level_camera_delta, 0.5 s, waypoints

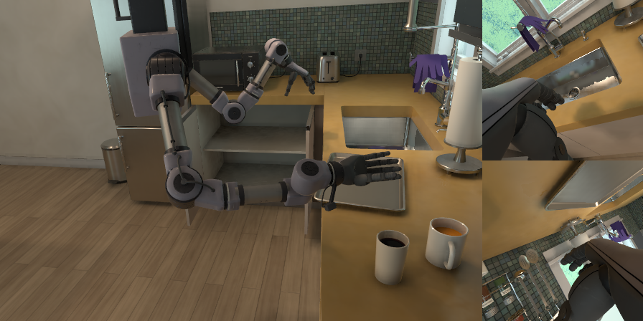R 365 436 846, 90 -23 -38, 44 37 82, 96, tips 15 -11 123, 26 104 124, 5 105 125, -16 105 122, -39 100 104. L 234 403 1607, 0 100 0, -99 0 -16, 96, tips 15 12 123, 26 -105 124, 5 -106 125, -16 -106 122, -40 -102 103. Base. Camera 1528, -2 41 91, 100 6 0

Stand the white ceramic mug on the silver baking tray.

R544519436556540516500t500499500i500501500m500501500r500501500l500502499 L500500500 B500500500
